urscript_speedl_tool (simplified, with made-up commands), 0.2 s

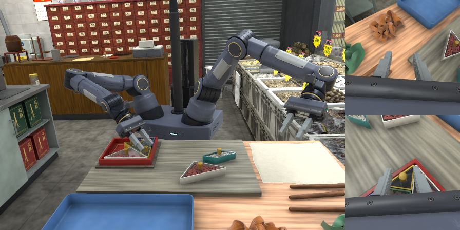R -129 453 927, 60 65 -47, -61 -1 -79, 40. L 334 338 722, -62 59 -51, -64 0 77, 40. Camera 538, -2 34 94, 100 5 0

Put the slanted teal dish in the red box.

right: speedl(in_tool([0.099, -0.027, -0.037, 0.04, 0.00, -0.02]), a=5)
right: rq_move(163)
left: speedl(in_tool([0.000, 0.000, 0.000, 0.00, 0.00, 0.00]), a=5)
left: rq_move(161)
